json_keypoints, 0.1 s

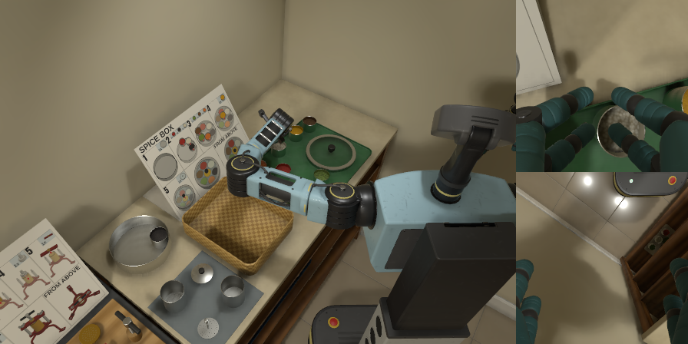R 333 -297 1079, 0 0 -100, 0 100 0, 112, tips 19 -66 131, 19 66 131, -19 66 131, -19 -66 131. L 585 393 903, 51 14 -85, 56 -80 21, 14, tips 19 15 131, 19 -15 131, -19 -14 131, -19 14 131. Base. Camera -553 445 1986, 67 0 -74, -1 -100 0
{"right": {"points": [333.2, -297.4, 1199.2, 332.9, -363.2, 1079.1, 333.0, -231.5, 1079.2], "thumb": [18.6, -65.9, 131.1], "index": [18.6, 65.7, 131.2], "middle": [-18.6, 65.7, 131.2], "ring": [-18.6, -65.7, 131.2]}, "left": {"points": [523.9, 376.5, 1004.5, 594.8, 379.0, 906.2, 575.7, 406.5, 899.2], "thumb": [18.6, 15.5, 131.0], "index": [18.6, -15.0, 130.8], "middle": [-18.6, -13.7, 130.8], "ring": [-18.6, 13.7, 131.2]}, "base": [0.0, 0.0, 0.000]}

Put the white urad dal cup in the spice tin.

{"right": {"points": [333.5, -297.5, 1199.0, 333.4, -363.3, 1079.0, 333.5, -231.6, 1079.0], "thumb": [18.6, -65.8, 131.2]}, "left": {"points": [523.9, 375.6, 995.8, 594.8, 378.0, 897.5, 575.7, 405.7, 890.4], "thumb": [18.6, 14.9, 131.3], "index": [18.6, -15.3, 130.9], "middle": [-18.6, -13.6, 130.8], "ring": [-18.6, 13.6, 131.3]}, "base": [-0.1, 0.0, 0.000]}
